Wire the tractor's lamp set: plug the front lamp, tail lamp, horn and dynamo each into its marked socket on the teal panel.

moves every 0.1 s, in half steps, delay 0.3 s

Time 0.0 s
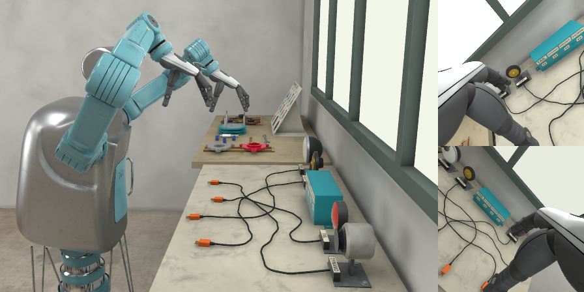C514 R481542547500600500600500504096t515488623i521606624m504606625e448520478 L511558621500600500400500496096t515512623i521394624m504394625e461535685

hold
R498494500e508500502 L498494500
R496482500e518498505 L498482500e510504494
R496468500e522490507 L496466500500500498500e514504491
R498454500500500498500e522480511 L498454500e513494487
R498444500e517472515 L498442500e507480482
R498450500e511472513 L498450500e505476484
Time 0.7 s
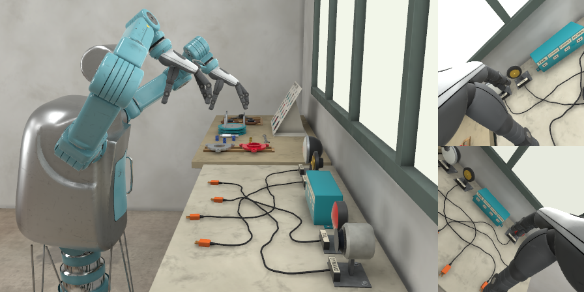C514 R480539547500600500600500504096t515488623i521606624m504606625e450520479 L511556621500600500400500496096t515512623i521394624m504394625e461535684

R500462500e508474508 L500462500e500478490
R502462500e506472508 L502462500e500478490
R502460500e506470508 L500460500e500476490
R500458500e506470508 L500460500e498474490
